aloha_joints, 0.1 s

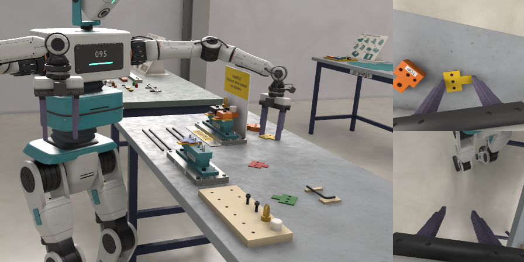R joints 102 71 -85 130 -77 100 -93, 330 -280 153, 0 0 -100, 45 90 0, 70. L joints 100 61 -129 43 -59 76 57, 467 618 13, -1 -9 -100, 99 -13 0, 74. Torso joints 366. Base. Camera 1435 -971 546, -63 73 -28, 75 66 5
[1.744, 1.071, -2.252, 0.744, -1.033, 1.333, 1.000, 0.57, 1.775, 1.236, -1.485, 2.270, -1.339, 1.739, -1.623, 0.55, 0.366, 0.000, 0.000, 0.000]

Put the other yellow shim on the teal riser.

[1.735, 1.065, -2.250, 0.737, -1.027, 1.329, 0.997, 0.50, 1.775, 1.234, -1.485, 2.269, -1.338, 1.740, -1.622, 0.55, 0.366, 0.000, 0.000, -0.001]
